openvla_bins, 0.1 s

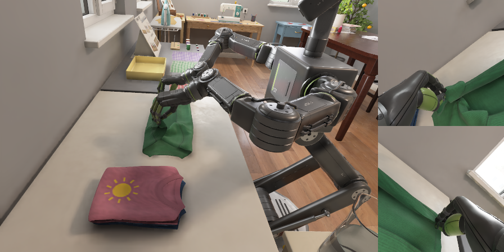R -127 -136 1110, -48 75 44, -87 -39 -28, 0, tips 15 39 125, 21 51 126, 2 47 125, -13 47 121, -28 49 110. L -99 -26 820, -39 79 47, 92 31 23, 0, tips 17 -47 121, 21 -59 126, 3 -53 124, -13 -51 121, -28 -53 109. Base. Camera 495, 7 -85 -52

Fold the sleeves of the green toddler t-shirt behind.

128 128 128 128 128 128 0 128 128 128 128 128 128 128 128 128 128 128 128 128 128 128 133 132 131 128 126 130 0 128 128 128 128 128 128 128 128 128 128 128 128 128 128 128 128 128 128
